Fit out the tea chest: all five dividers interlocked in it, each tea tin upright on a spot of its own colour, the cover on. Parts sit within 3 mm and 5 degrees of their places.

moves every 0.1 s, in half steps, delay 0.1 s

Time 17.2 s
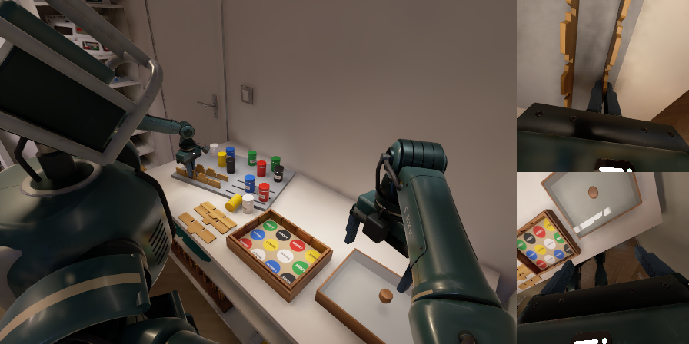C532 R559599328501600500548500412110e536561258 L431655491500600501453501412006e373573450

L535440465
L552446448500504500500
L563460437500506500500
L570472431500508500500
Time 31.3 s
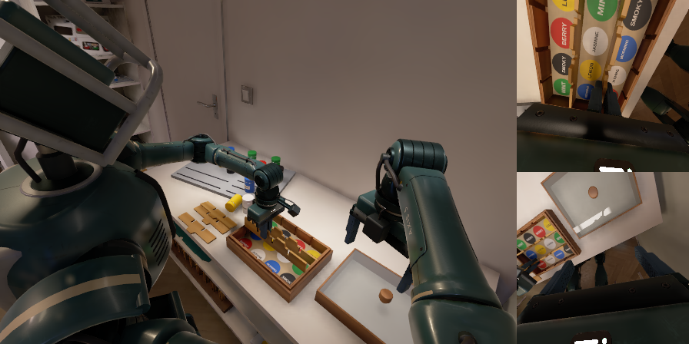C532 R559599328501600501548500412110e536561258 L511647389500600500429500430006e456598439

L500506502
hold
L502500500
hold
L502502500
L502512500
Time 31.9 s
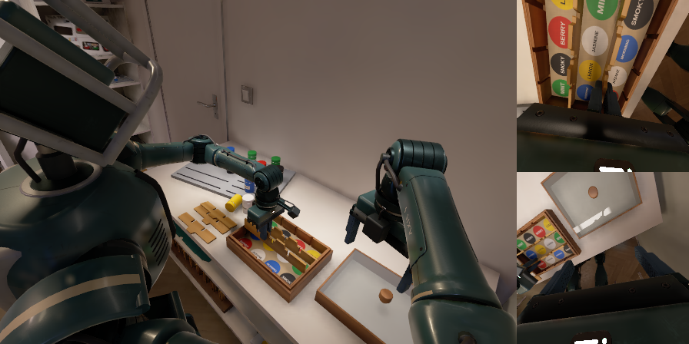C532 R559599328501600501548500412110e536561258 L511648389500600500429500430006e456598439

L500526500
L500532502
L500532502
L502528500
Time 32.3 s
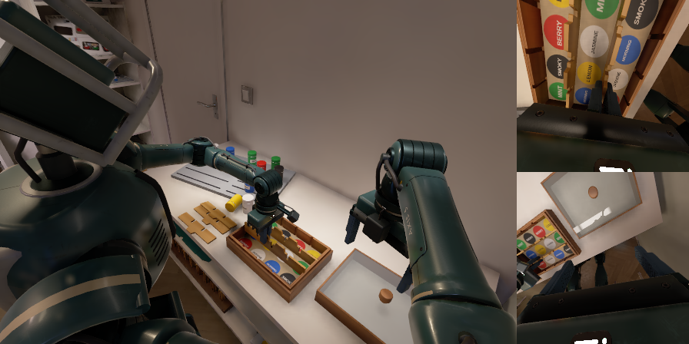C532 R559599328501600501548500412110e536561258 L511654389500600500429500430006e455601438

L502522500
hold
L500504502500500500514
hold
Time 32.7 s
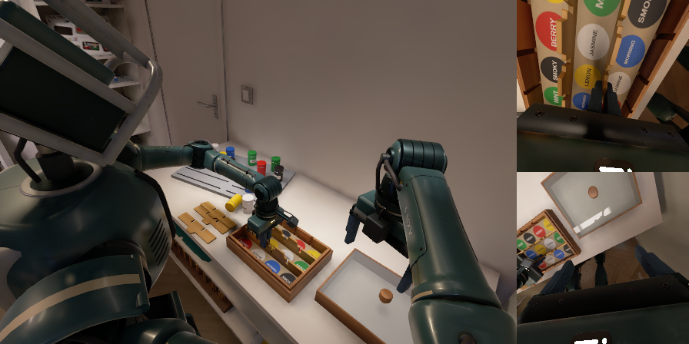C532 R559599328501600501548500412110e536561258 L511657389500600500429500430006e455602438

hold
hold
hold
R500500500
L500498498
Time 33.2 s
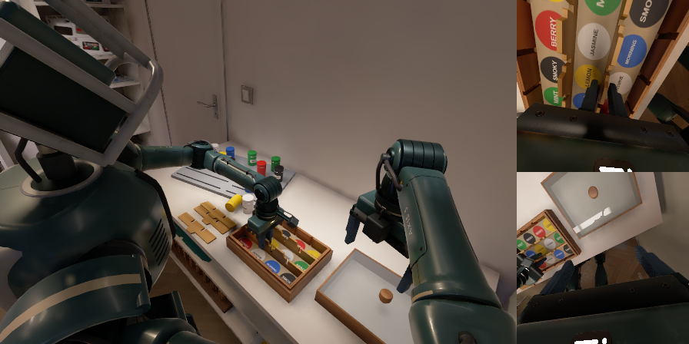C532 R559599328501600501548500412110e536561258 L511657389500600500429500430020e455603438

hold
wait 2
L500478500
L500454502
L494434505
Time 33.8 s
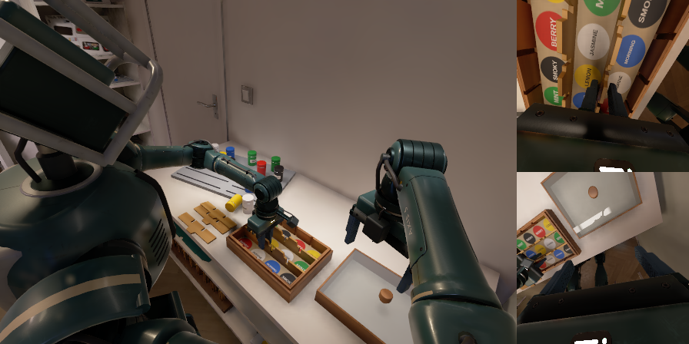C532 R559599328501600501548500412110e536561258 L511654389500600500428500430020e455601439

L485426515500500500530
L467440533
L448468552498500502500e444478544
L432488567498500504500
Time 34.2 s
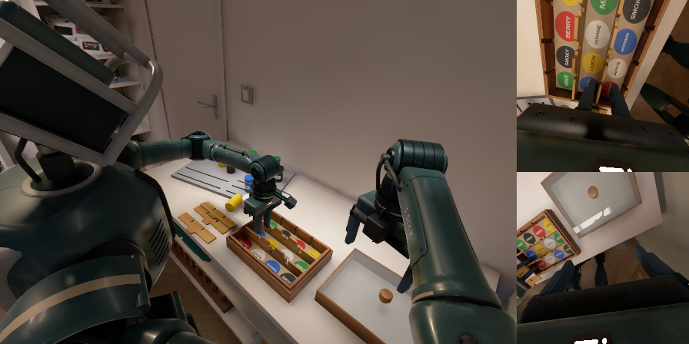C532 R559599328501600501548500412110e536561258 L504640396500600500429500430040e448595445

L428496572498500504500
L426500574496500504500
L428502572496500506500
L428502574496500506500
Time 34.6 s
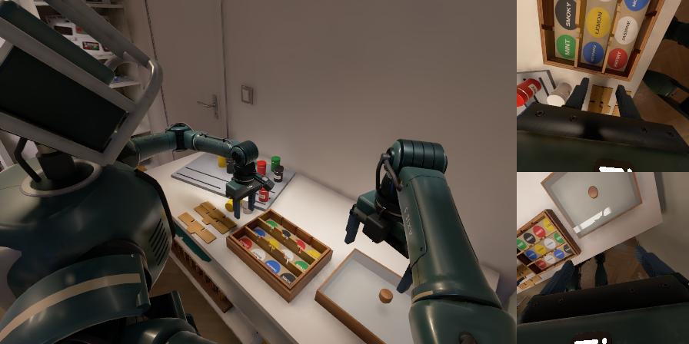C532 R559599328501600501548500412110e536561258 L490640410498600497429497430050e427593455

L426502574
L428500572498500504500
L428502572496500506500
L430512572496500506500
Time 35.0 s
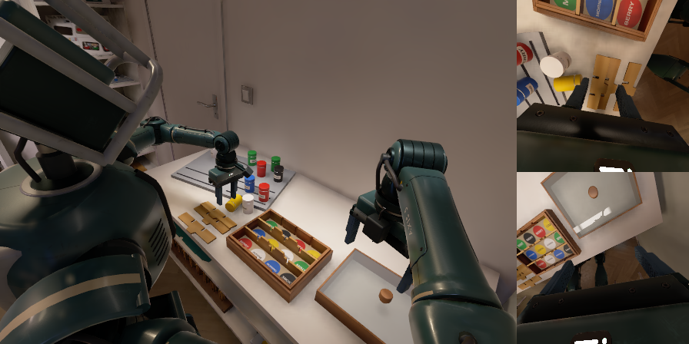C532 R559599328501600501548500412110e536561258 L474640427495600495429493430050e405589458

L430522570498500504500
L437538563498500504500
L450552552
L471552532
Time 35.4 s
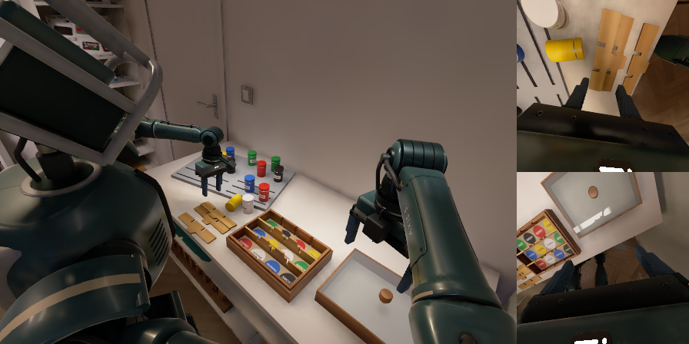C532 R559599328501600501548500412110e536561258 L458648443492599492429489431050e389585456

L487542513
L496522504
L500506500500500500500
hold
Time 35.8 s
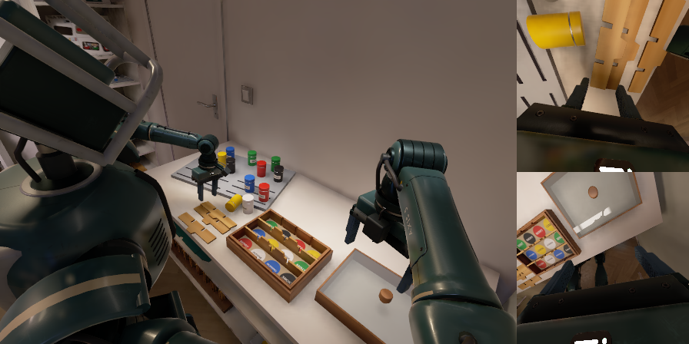C532 R559599328501600501548500412110e536561258 L457654445492599492429489431050e387586455

hold
L502516500
L502534500498500500500
L500546500
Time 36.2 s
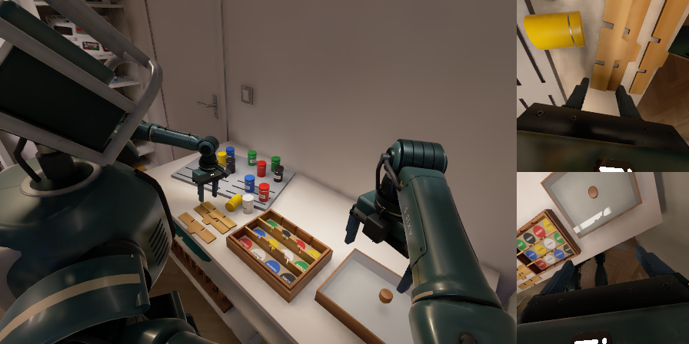C532 R559599328501600501548500412110e536561258 L457657445492599492429488431050e388587456

L500546500
L500536498
L500522500e508502501
L500512500e504494502
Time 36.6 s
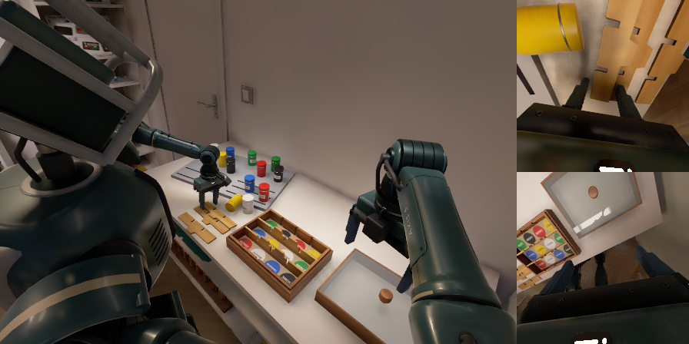C532 R559598328501600501548500412110e536561258 L457665444492599491429488431049e390589456

Le502500500
hold
L500502500500500500460
L500502500500500500460
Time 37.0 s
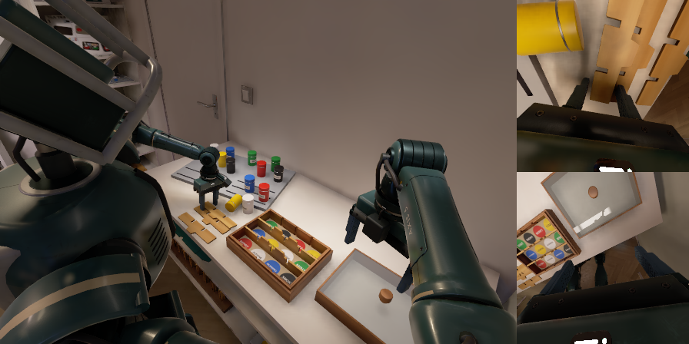C532 R559599328501600501548500412110e536561258 L457665444492599492429489431047e390589456

L500502500498500500460
L500502500498500500462
hold
hold
L500482500
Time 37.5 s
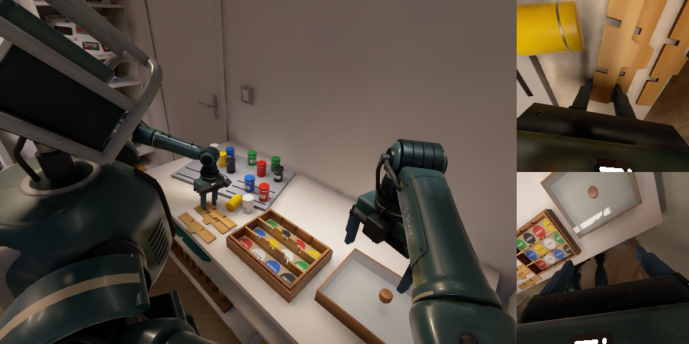C532 R559599328501600501548500412110e536561258 L457665444492599491429488431037e390589456

L500460498500500502500
L503434492496494506500
L507418487489488511500
L512422481481484514500
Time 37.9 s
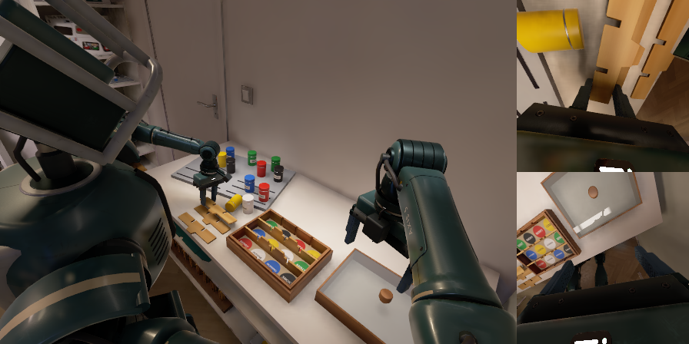C532 R559599328501600501548500412110e536561258 L457655443489599489432484429037e390587456

L514436473476480518500
L519448467476478520500
L525456464474478518500e544500508
L529462460475478516500e542502505
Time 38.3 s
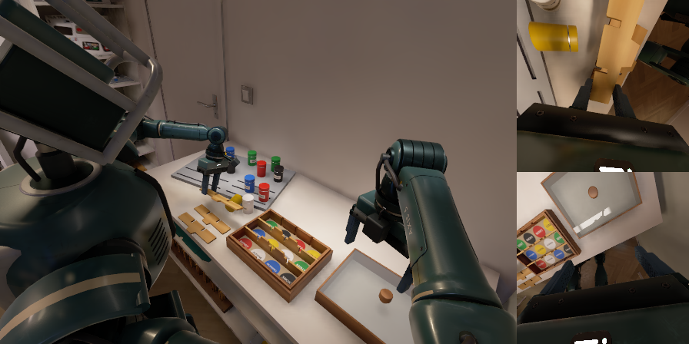C532 R559599328501600501548500412110e536561258 L462640436479592467449460424037e398587458

L532466458473478516500
L534474455473478514500
L538478453473478512500
L540482453471478512500
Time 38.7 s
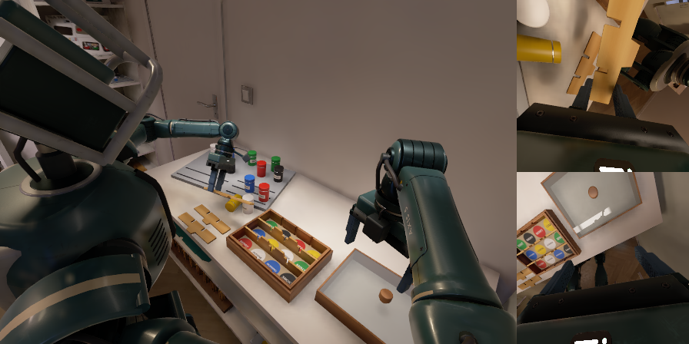C532 R559599328501600501548500412110e536561258 L469634426477580445467440427037e407590458

L542486451471478510500
L542490449471478508500
R498500504500500500460 L542494449471478508500
R486502523500502500460 L542494451469478508500
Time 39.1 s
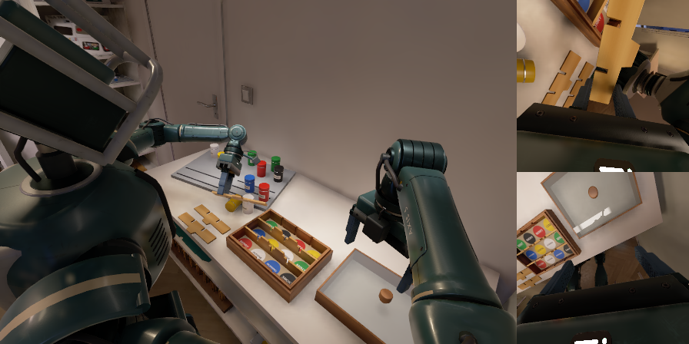C532 R559599328501600501548500412105e536561258 L479631415482564425484423438037e413594457

R474504544500506500460 L544494451469478506500e514516495
R470504552500508500460 L546494450470476504500
R469504554500508500460 L546494450470476502500
R472504552500508500460 L544494449470478502500
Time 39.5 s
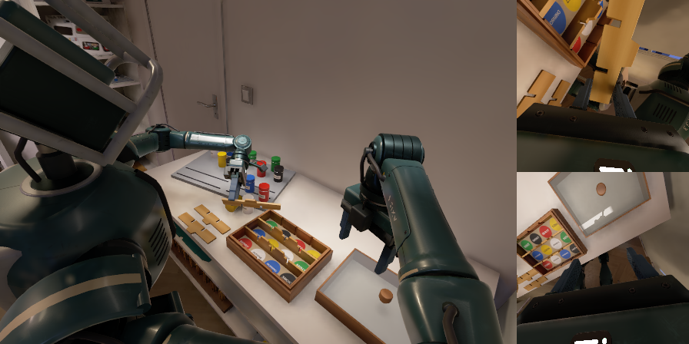C532 R553599339501600500544500410069e538560266 L489630404495544411496410456037e417599455

R471504554500506500463 L544494453472480500500
R469504554500506500500e502488546 L542494457478482498500
R469506554500508500500 L537496461482486499500
R465504559500510500500 L537496463482488499500
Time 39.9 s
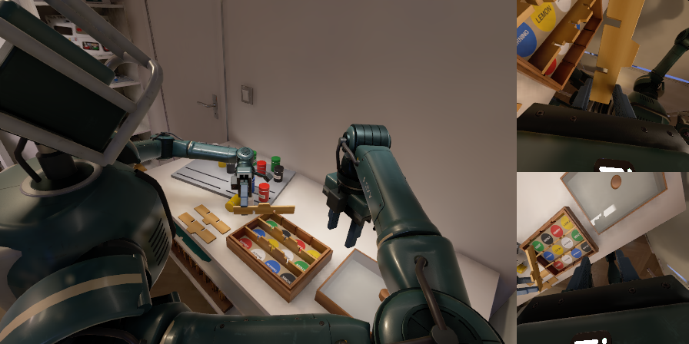C532 R546601351501600500539500408033e539558277 L498629394507528404501404472037e420605453

R460506569500510502500 L537496465484488499500
R455508581500512500500 L537494463484488499500
R451512586500514500500 L537496463484488497500
R451520586500514500500 L537496463484488497500e514538477
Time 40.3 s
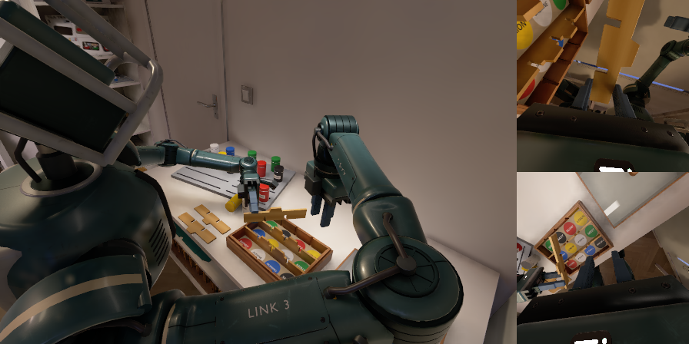C532 R537602368500600499530499405032e537557294 L506628386516515402501401485037e423611449

R455526579502512500500 L537496463484488497500e512546471
R469530556 L539496463484486497500e513548467
R483528531500502500500 L537494467484488497500e511546467
R493518511 L522496480490492497500
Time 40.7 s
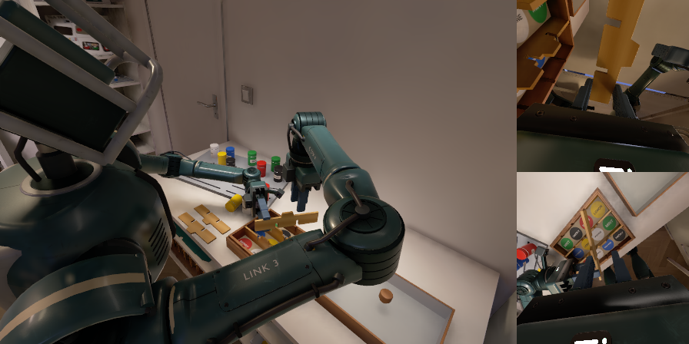C532 R530608380500600500524500403032e535559306 L513627379524504403500400496037e427622442

hold
hold
hold
R502516502498500498500 L500500498
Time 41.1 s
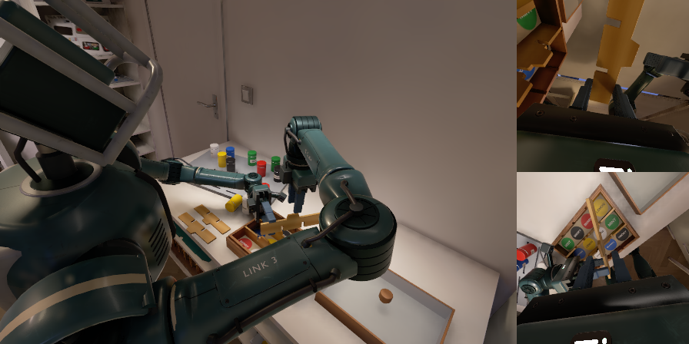C532 R529609381500600500524500403032e535560306 L515627377527501404499400499037e426623442

R502532504494498496500
R502542504492498495500
R502544502494498496500
R502546500496500498500
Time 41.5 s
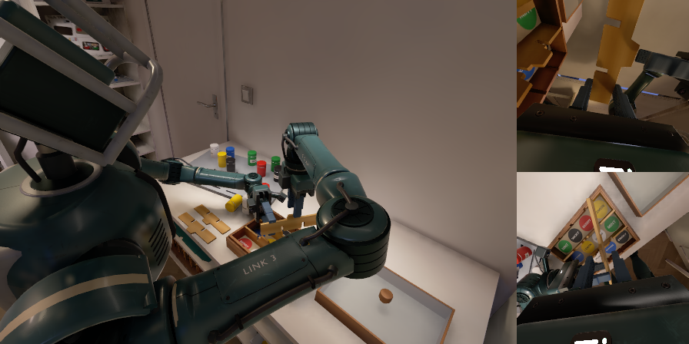C532 R530616382503600495525495403032e534563310 L515627377527501404499400498037e427623442

R500542500498500500468
R500534498
R500520500
R500510500
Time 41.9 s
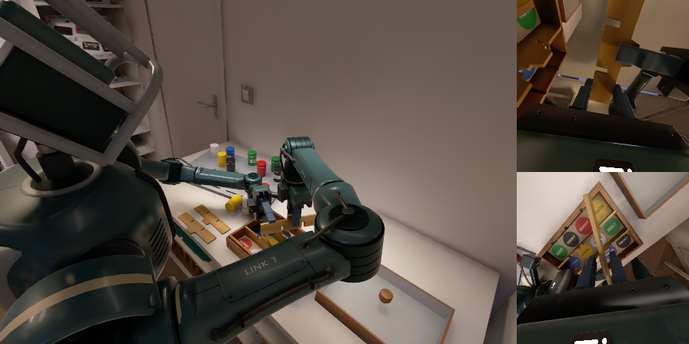C532 R530625382503600494525493403011e535566310 L515627377527501404499400498037e427623442

hold
hold
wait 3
L500500500500500500519
hold
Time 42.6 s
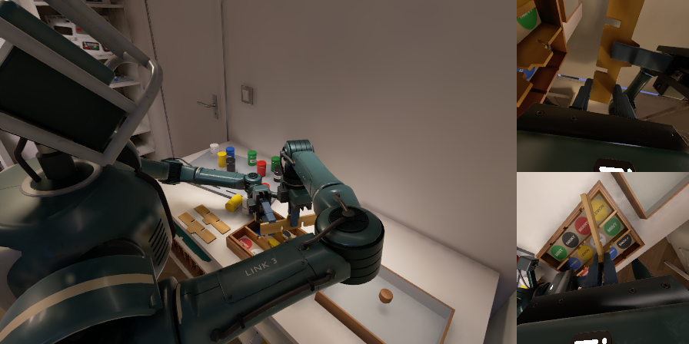C532 R530625382503600494525493404006e535567310 L515627377527501404500400498038e427623442

hold
hold
hold
hold
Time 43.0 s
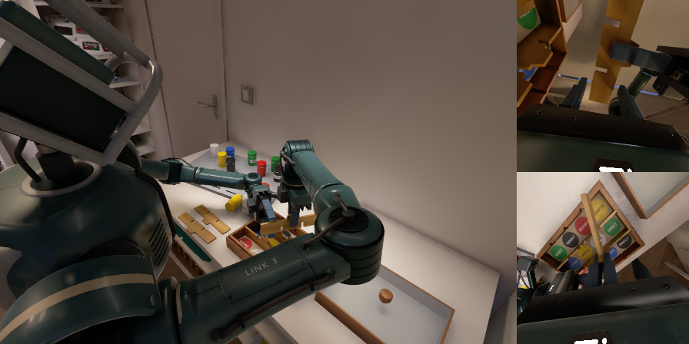C532 R530625382503600494525493403006e535567310 L515627377527501404500400498056e427623442

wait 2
L497500512
L491500531
L478502552504502500500
L460506569510508501500
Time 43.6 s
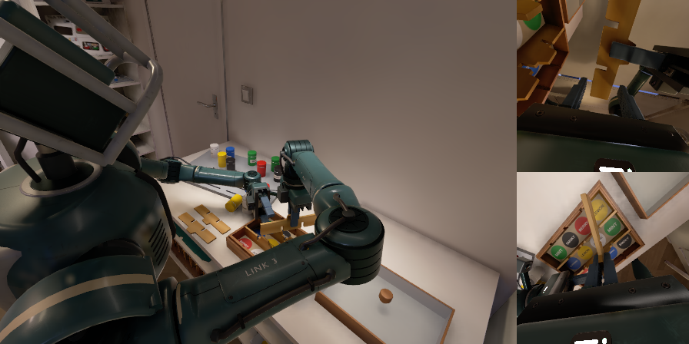C532 R530625382503600494525494403006e535567310 L512627385525504403500400496056e424621443

L452508568516512503500
L454512552524516506500
L459512539530520504500
L461512533530522504500e502460520
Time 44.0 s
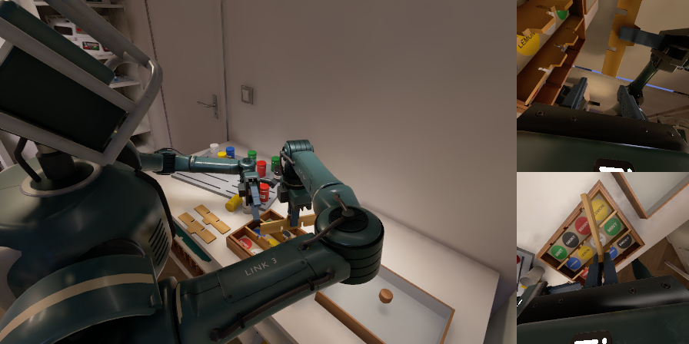C532 R530625382503600494525493403006e535567310 L503629396515520403501402480056e420614449

L461512533530520504500
L461512533532520503500
L461510531530522500500
L461510531530522498500
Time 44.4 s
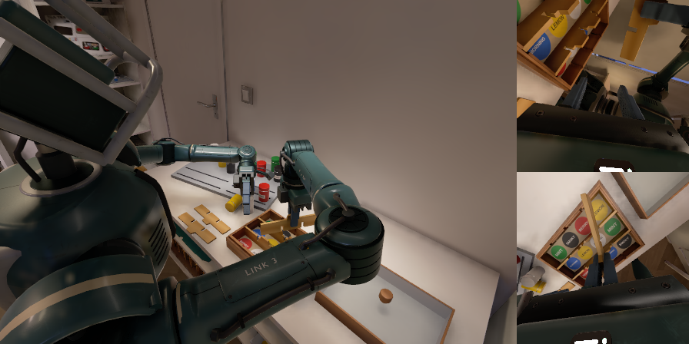C532 R530625382503600494525493403006e535567310 L493632404497544410497410456056e420607452

R502504496500498500500 L461512533530520498500
R509510491502492500500 L461510533530520496500
R511520487502484500500 L463510531530520496500
R511528487502476502500 L463510531531520494500
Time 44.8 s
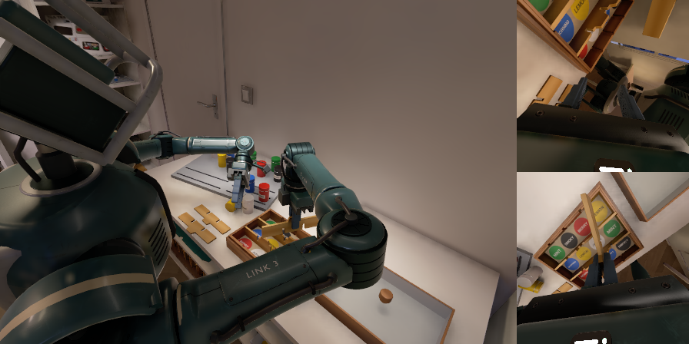C532 R531628380504600495531494405006e536568308 L486634410487562422488421439056e418602454

R509532491504470502500e507512485 L461512533529520494500
R504534494504468502500 L461512533529520492500
R504534496504468502500 L461510533529520492500
R502536496502468504500 L461510531529520490500
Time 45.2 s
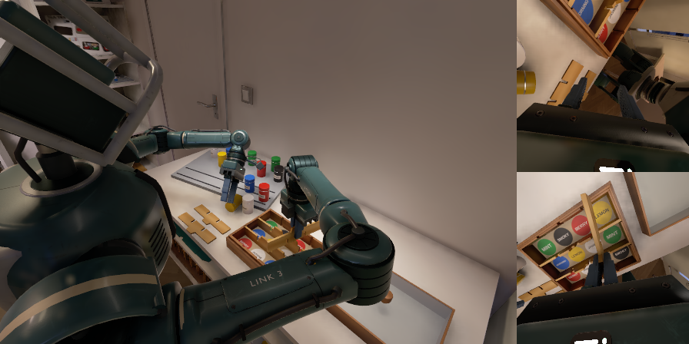C532 R533635379503600499553497415006e537571305 L477636417481578441474437426056e413598456

R502534496502470504500 L461512531529522490500
R502530500502474502500 L461510533527522488500e467476505
R500528500502482502500 L463510533527520488500
R498526500502490500500 L461514531527520486500
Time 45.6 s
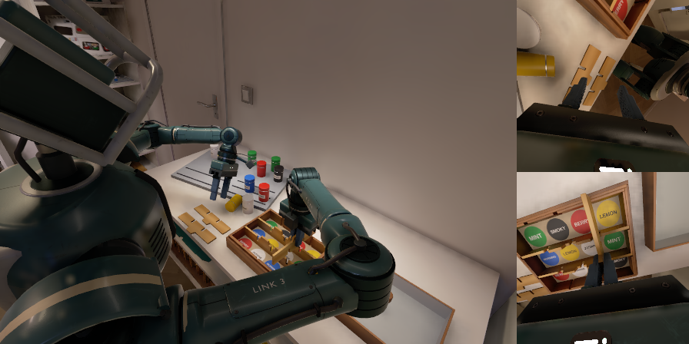C532 R533642378501600500568500427006e538576304 L469639425480590462457457421056e405593457

R500520500 L461516531525520486500
R500508500 L463516531525518484500
L463518531524518482500
L463520531524520482500
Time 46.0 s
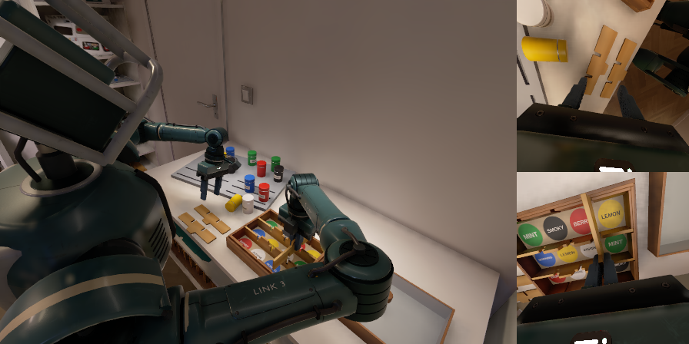C532 R533645378501600500570500428006e538577304 L460642432488598483441479422056e393589457

L463528531521520484500
L461542533519518484500
L468548527515512487500
L481544514508506495500
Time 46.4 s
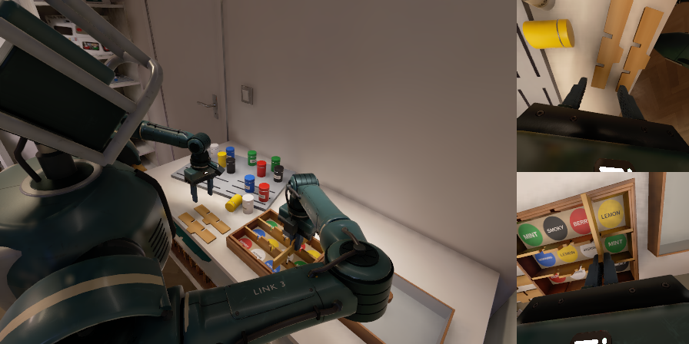C532 R533645378501600500569500428006e538577304 L452652439499600500429499429056e380583453

L494532505502502498500
L500514502
hold
hold
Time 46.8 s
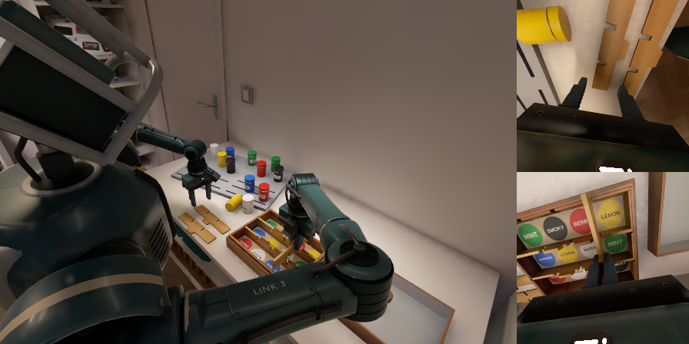C532 R533645378501600500569500428006e538577304 L451655439500600500429500430056e380583453

R500506500
R500514500
R500514500
R500512500
hold
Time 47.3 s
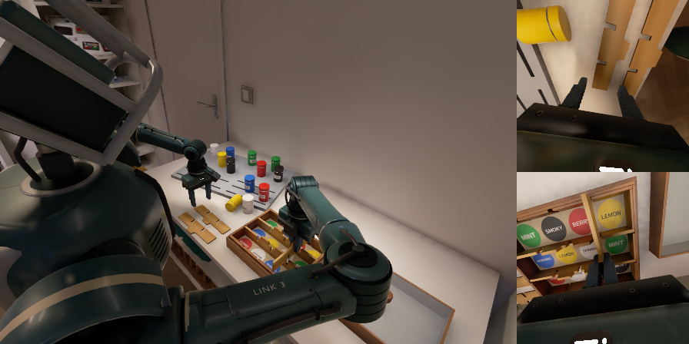C532 R533647378501600500569500428006e538579304 L451655439500600500429500430056e380583453

hold
hold
R500510500
R500522500
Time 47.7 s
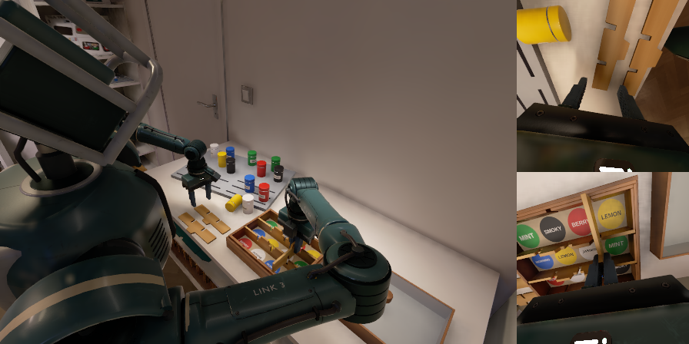C532 R533648378501600500569500428006e537579304 L451655439500600500429500430056e380583453

R500530500
R500530500
R500530500
R500528500
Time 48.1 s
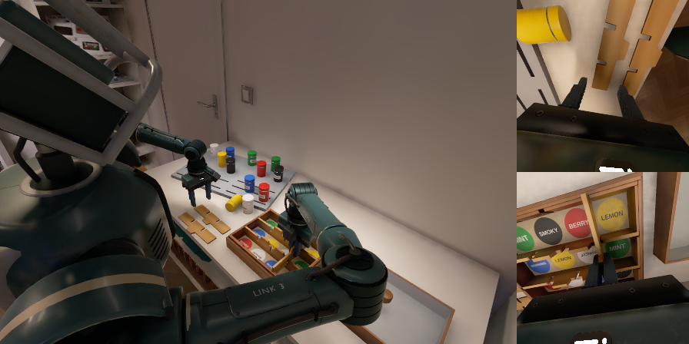C532 R533654378501600500569500428006e537582305 L451655439500600500429500430056e380583453

R500522500
R500518500
R500514500
hold
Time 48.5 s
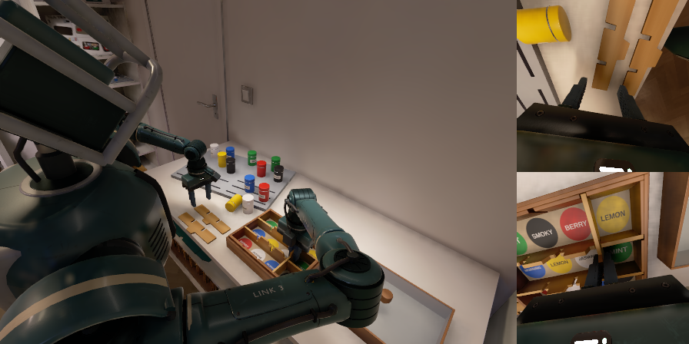C532 R533657378501600500569500428006e537584305 L451655439500600500429500430056e380583453

hold
R500504500500500500514
R500502500
L500500500
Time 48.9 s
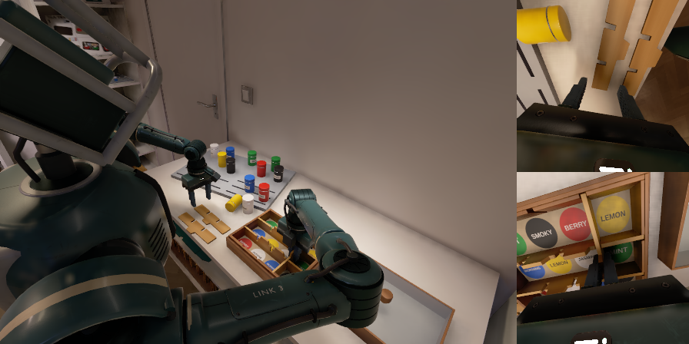C532 R533657378501600500569499428015e537584305 L451655439500600500429500430056e380583453

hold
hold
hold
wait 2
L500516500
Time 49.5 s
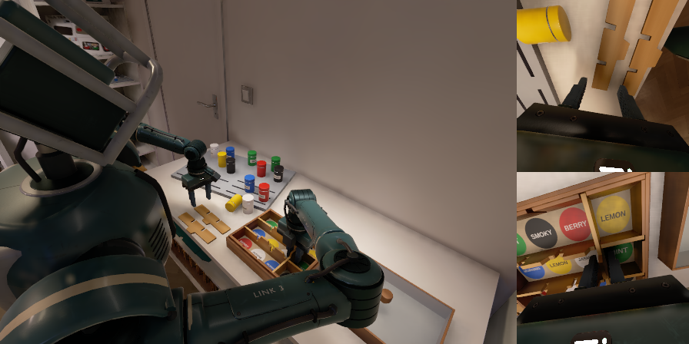C532 R533657378501600500569500428020e537584305 L451655439500600500429500430056e380583453

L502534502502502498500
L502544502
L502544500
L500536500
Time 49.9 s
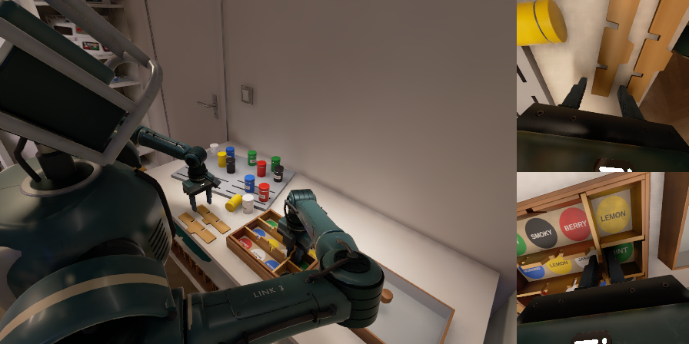C532 R533657378501600500569500428020e537584305 L452663439500600501428501430056e381586453

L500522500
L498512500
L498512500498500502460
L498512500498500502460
